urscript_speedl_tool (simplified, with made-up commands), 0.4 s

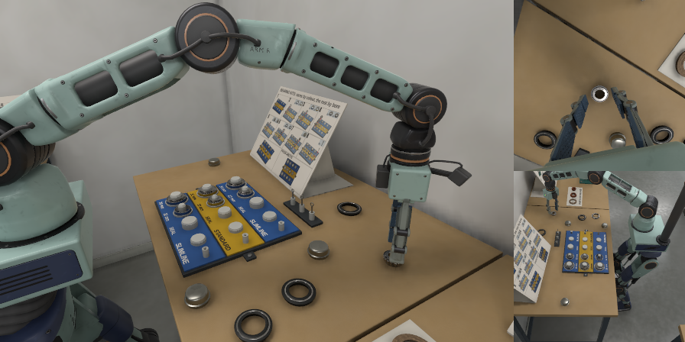R 260 400 506, 0 100 -1, -32 0 -95, 55. Base. Camera 435, -2 40 91, 100 6 0

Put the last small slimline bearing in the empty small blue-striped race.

speedl(in_tool([0.000, 0.003, 0.028, 0.00, 0.00, 0.00]), a=5)
rq_move(153)
set_base([0.000, 0.000, 0.000])
